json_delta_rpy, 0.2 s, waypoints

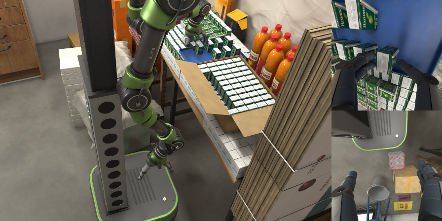R 57 -221 700, 0 0 -100, 100 0 0, 126, tips 0 -75 146, 12 74 147, -12 74 147. L 470 327 953, 38 1 -93, -93 -3 -38, 47, tips 0 33 145, 12 -32 147, -12 -32 147. Base. Camera -231 -987 1976, 26 64 -72, 94 -33 5

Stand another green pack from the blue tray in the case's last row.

{"right": {"position": {"x": -0.2, "y": -0.1, "z": 0.0}, "rotation": {"roll": 0.1, "pitch": 0.0, "yaw": 0.0}, "index": {"index_x": 0.0, "index_y": -0.1, "index_z": 0.0}, "middle": {"middle_x": 0.0, "middle_y": -0.1, "middle_z": 0.0}}, "left": {"position": {"x": -5.4, "y": -0.7, "z": 0.8}, "rotation": {"roll": 0.0, "pitch": -0.1, "yaw": 0.0}, "grip": 0.38, "thumb": {"thumb_x": 0.0, "thumb_y": -0.4, "thumb_z": 0.0}, "index": {"index_x": 0.0, "index_y": -0.1, "index_z": -0.1}, "middle": {"middle_x": 0.0, "middle_y": -0.5, "middle_z": -0.1}}, "base": {"forward": 0.2, "left": 0.0, "turn_left": 0.0}}
